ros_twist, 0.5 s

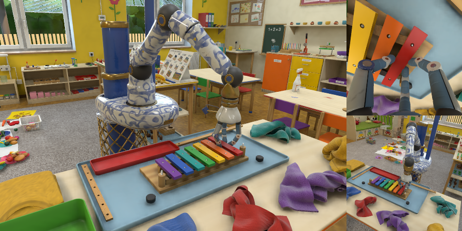R 562 36 58, 0 -1 -100, 17 99 -1, 26, tips 0 -31 147, 15 10 145, -11 9 147. Base. Camera 1041 -669 466, -70 63 -34, 67 74 1

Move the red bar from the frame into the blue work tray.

twist: {linear: {x: -0.002, y: 0.019, z: 0.067}, angular: {x: 0.00, y: 0.00, z: 0.00}}
gripper: {position: 0.011}
thumb: {thumb_x: 0.000, thumb_y: 0.000, thumb_z: 0.000}
index: {index_x: 0.004, index_y: 0.000, index_z: 0.001}
middle: {middle_x: -0.002, middle_y: -0.002, middle_z: 0.001}
cmd_vel: {linear: {x: 0.000, y: 0.000}, angular: {z: 0.000}}
